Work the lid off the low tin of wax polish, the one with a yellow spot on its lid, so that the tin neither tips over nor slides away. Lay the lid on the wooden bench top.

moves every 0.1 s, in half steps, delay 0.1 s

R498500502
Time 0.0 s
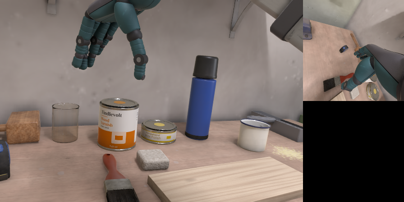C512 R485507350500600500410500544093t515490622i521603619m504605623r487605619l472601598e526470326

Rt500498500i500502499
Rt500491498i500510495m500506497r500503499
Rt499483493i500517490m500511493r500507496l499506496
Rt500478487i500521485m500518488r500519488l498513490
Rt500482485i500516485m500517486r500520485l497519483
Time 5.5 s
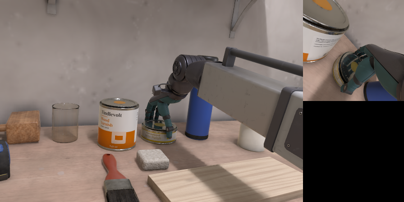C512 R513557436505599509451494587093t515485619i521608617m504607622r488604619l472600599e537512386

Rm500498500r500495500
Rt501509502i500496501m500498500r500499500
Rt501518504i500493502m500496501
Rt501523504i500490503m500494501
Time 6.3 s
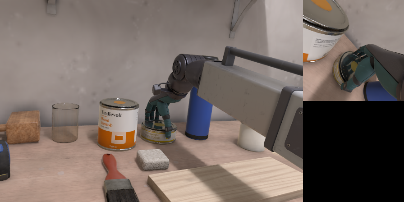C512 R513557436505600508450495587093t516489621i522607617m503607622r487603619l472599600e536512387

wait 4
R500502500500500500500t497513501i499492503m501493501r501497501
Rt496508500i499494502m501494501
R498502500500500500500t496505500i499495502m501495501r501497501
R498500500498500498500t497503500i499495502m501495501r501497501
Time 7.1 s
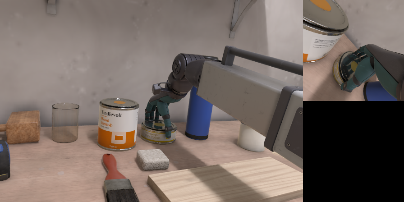C512 R513557437505600508450496587093t515489621i522607617m504607622r487603619l472599600e536511387

R498498502496500498500t498502500i499496501m501496501r501498501
R498498502494500497500t499502500i499497501
R498496502492500495500t499502500
R498496502492500495500i499498501
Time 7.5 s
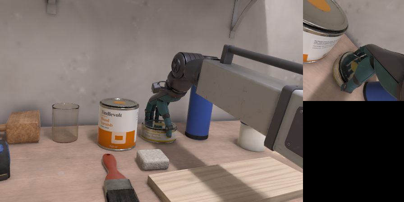C512 R513557436506600506450498587093t514487621i522607617m504607622r488603620l472599600e536511388

R498496502494500495500t500502500
R498496502494500495500r501499500
R498496502494500497500m500497501
R498496504494500497500t499502500i499499500
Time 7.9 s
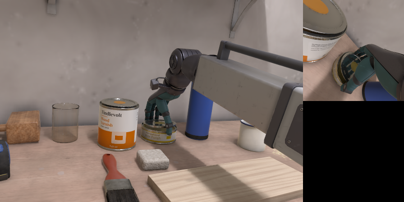C512 R513556437510600501451504587093t515486620i521607617m504606623r488602620l472599600e534509391

R498496502r500499500
R498496502
R498494502m500498500
R498492500i500499500
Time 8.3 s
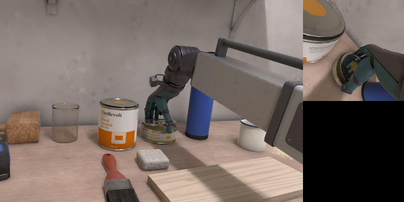C512 R513555437511599499451506587093t515487620i521607617m504606623r488602620l472599600e533507392

R498488500502500500500r500499500
R500482498504500502500
R500472498508500505500
R500466498510500505500
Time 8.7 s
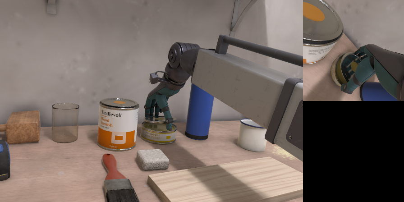C512 R513552437510600500451505587093t515487620i521606617m504605623r488602619l472599600e534505392

R498468498508500505500
R498474500506500503500
R498484500504500502500
R498494500
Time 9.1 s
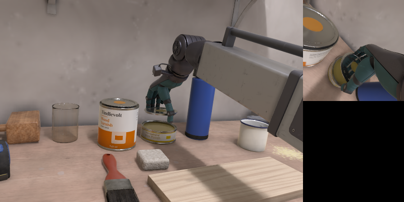C512 R513546437507600506450498587093t515487620i521606617m504605623r488602619l472599600e535501389

hold
hold
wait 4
R506500481i501498501r500498501
R516500457500504502500
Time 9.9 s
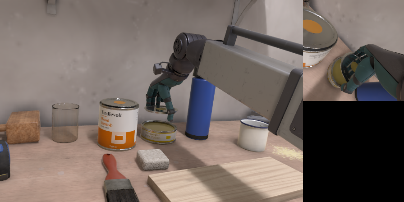C512 R513545437506600506450497587093t515487620i521606617m504605623r488602619l472599600e536501388

R531500435497510512500t500502501m499498501
R544500422494516521500r500499500
R560500422491520525500
R571504431489522525500
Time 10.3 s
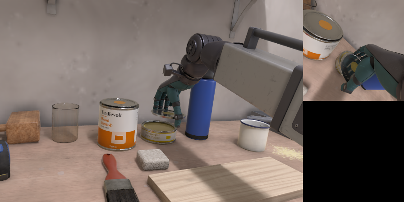C512 R519545424498600505457495590093t515488620i522606617m504605623r488601620l472599600e544502375

R572524445489522525500i499499501m500498500
R564546460491520525500
R542558478494518521500
R519558492494514516500
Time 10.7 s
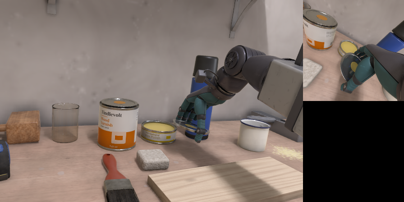C512 R533550411478598500473494596093t515488621i521607618m504605623r487602620l472599600e562509362

R504548498495510512500
R500534500497508508500
R500522502498504504500
R500514500498502502500
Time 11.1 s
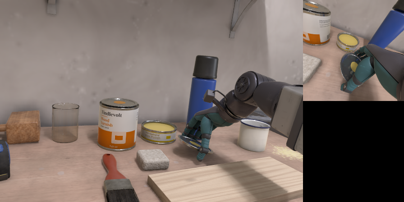C512 R536560410468595500482494598093t515488621i521607618m504604623r487602620l472599600e566518359

R498506500
hold
R498500502
hold
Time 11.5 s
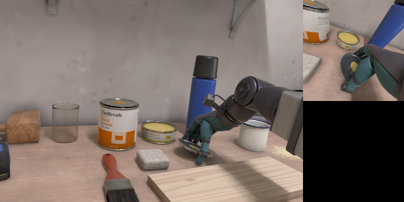C512 R536562410467594499483495598093t515488621i521607618m504604623r487602620l472599600e566520359

hold
Rt498502500i500498500m501499500
Rt499501500i500499500
Rt501500500i500501500m499500500r500499500
Rt501499500m499500500r500501500l500501500
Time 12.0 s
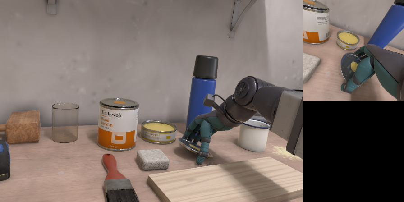C512 R536562410467595499483495598093t515488620i521607617m504605623r487602620l472599600e566520359

Rt500499499i500501499m500501499l500501499
Rt499498499i500501499m500501499r500502500l500502499
Rm500502499l500502498
Rt499496498i500504497m500505497r500505498l500504497
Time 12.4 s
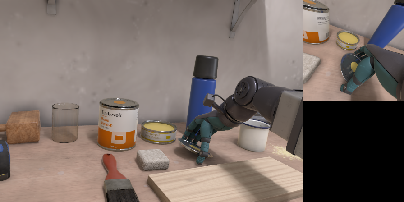C512 R536562410467595499483495598093t515486619i521608617m503606622r487604619l471601599e566520359

Ri500503498m500506497r500507497l500506496
Rt500498499r500508496
Rl500504498
R498494500t499498499i500503498m501504498r500505497l500504496
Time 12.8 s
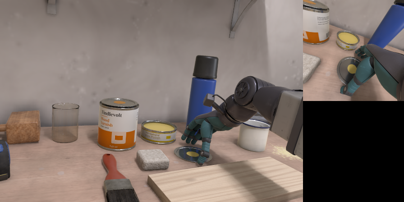C512 R536562410467595499483495598093t515482618i521611614m503612619r487612616l471607595e566520359

R498480500t499495498i500505497m501505496r500506496l500505495
R498460500t498496498i500504497
R498438500t501498498
R498418502
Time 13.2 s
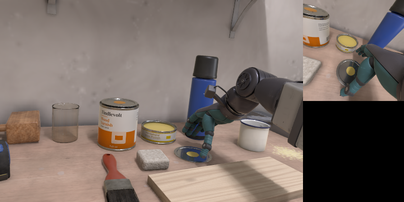C512 R536556410467595499483495598093t513478616i521616611m504617615r487618612l471612590e566516359

R498406502
R498410502t502499500
R498428500
R498454500
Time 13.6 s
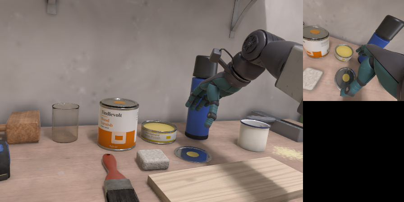C512 R536536410468595499483495598093t514478616i521616611m504617615r487618611l471613590e566501360

hold
R498498502
hold
hold
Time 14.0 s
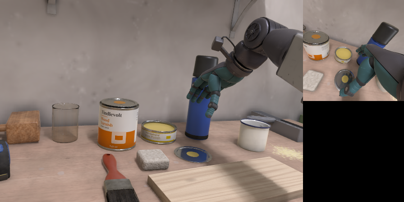C512 R536532410467595499483495598093t515477616i521616611m504617615r487618611l471613590e566496360

hold
hold
hold
hold
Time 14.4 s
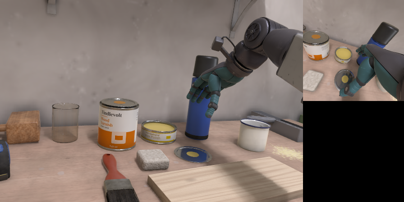C512 R536532410467595499483495598093t515477616i521616611m504617615r487618611l471613590e566496360

hold
hold
hold
hold
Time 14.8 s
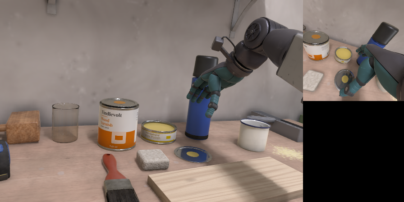C512 R536532410467595499483495598093t515477616i521616611m504617615r487618611l471613590e566496360

done
